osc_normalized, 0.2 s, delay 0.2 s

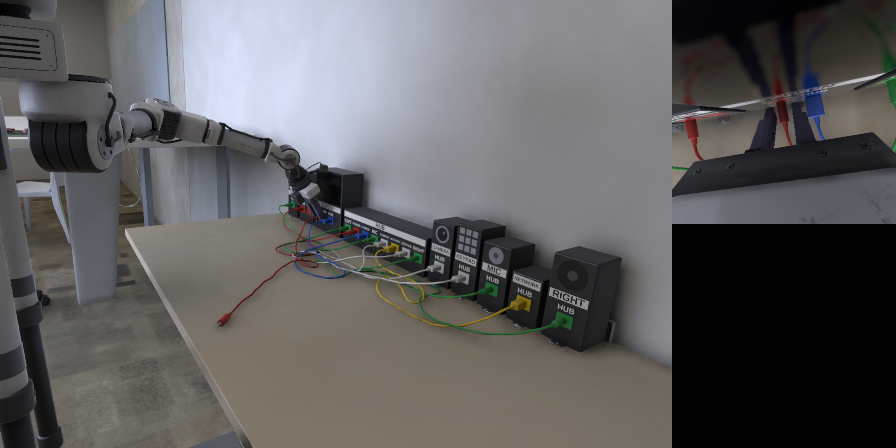R 904 278 55, 52 1 -85, 2 -100 0, 23. Base. Camera 215 -871 380, 53 81 -25, 84 -54 4

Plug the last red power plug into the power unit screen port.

[-0.086, -0.020, 0.129, 0.000, 0.000, 0.000, 0.58, 0.000, 0.000, 0.000]
